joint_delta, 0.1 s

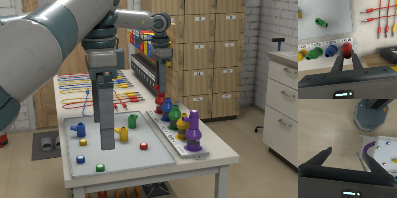R joints 106 66 -82 125 -71 105 -118, 443 -349 251, 0 0 -100, 0 100 0, 128. L joints 97 37 -102 65 -82 85 -151, 746 345 112, 1 1 -100, -3 100 1, 29. Torso joints 637. Base. Camera 378 -1045 540, 21 93 -31, 97 -23 -1

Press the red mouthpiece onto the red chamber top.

R501498500497501502499500 L488498498496501491495471 T499 B500500500
